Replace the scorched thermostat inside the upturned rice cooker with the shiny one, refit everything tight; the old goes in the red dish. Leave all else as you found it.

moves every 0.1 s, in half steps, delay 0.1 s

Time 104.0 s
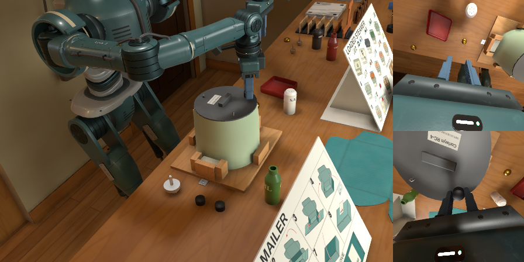C537 R527649485500600500488500599026e464593443 L543631547500600500450500413030e526587619

R500500500500472500500
hold
hold
R500500500500504500511
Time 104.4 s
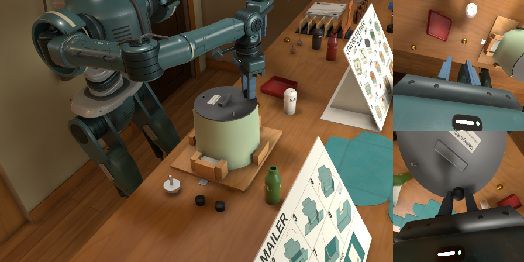C537 R527649485500600500467500594026e464594443 L543631547500600500450500413030e526587619

R500500500502516501500
R500500500502552501500e500494500
R500500500500590500500
R500500500500610500500
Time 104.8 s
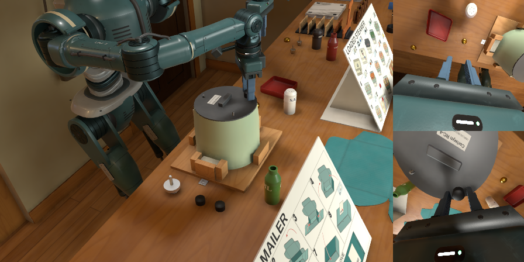C537 R527649485500600500502500600037e464593443 L543631547500600500450500413030e526587619

R500500500500614500500
R500500500500614500500
R500500500500616500500
R500500500500616500500
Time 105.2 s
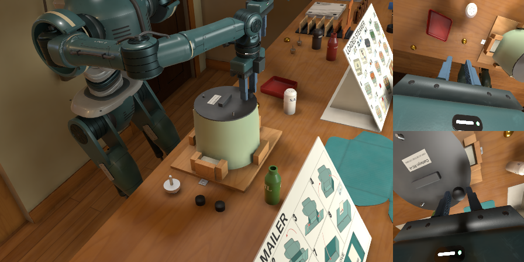C537 R527649485500600500575500566037e464592443 L543631547500600500450500413030e526587619

R500500500502616501500
R500500500502614501500
R500500500499616502500e497488501
R500500500499616502500
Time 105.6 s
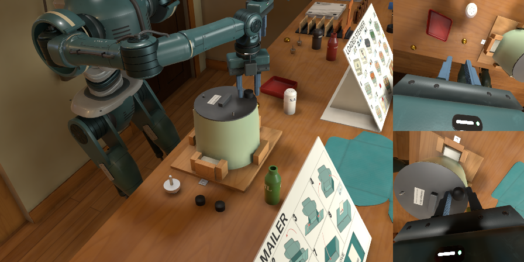C537 R527649485500600500599500488037e464591443 L543631547500600500450500413030e526587619

R500500500500616500500
R500500500500614500500
R500500500500616500500
R500500500500614500500
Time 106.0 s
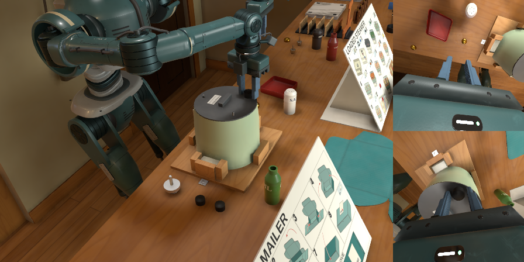C537 R527649485500600500557500418037e464589443 L543631547500600500450500413030e526587619

R500500500502614501500
R500500500502614501500
R500500500499616502500
R500500500499616502500
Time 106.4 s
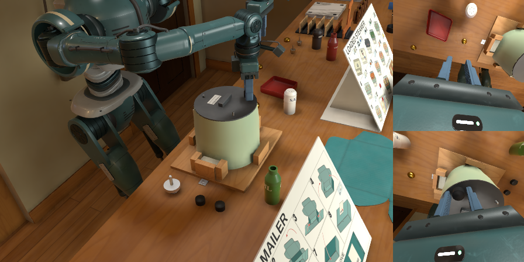C537 R527649484500600500478500403037e464588443 L543631547500600500450500413030e526587619

R500498500500616500500e499486502
R500500500500616500500
R500500500500608500500
R499500502500568500500
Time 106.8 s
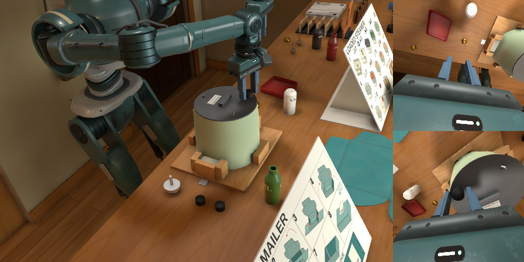C537 R527649485500600500413500450037e464585444 L543631547500600500450500413030e526587619

R500500500500526500500
hold
R500500500
R500500500499498502463
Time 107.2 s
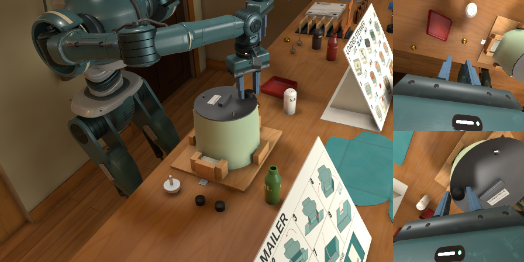C537 R527649484500600500408500460037e463585444 L543631547500600500450500413030e526587619

R500500500499496502500
R500500500500486500500
R500500500500448500500
R500500500500408500500
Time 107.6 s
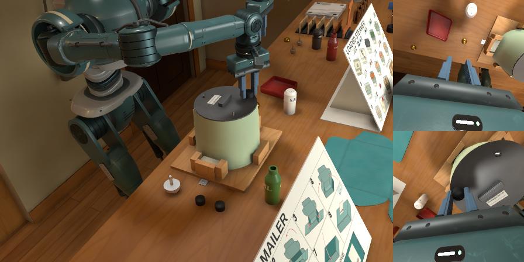C537 R527649484500600500412500452026e464585444 L543631547500600500450500413030e526587619

R500500500501390498500
R500500500501386498500
R500500500501384498500
R500500500500384500500
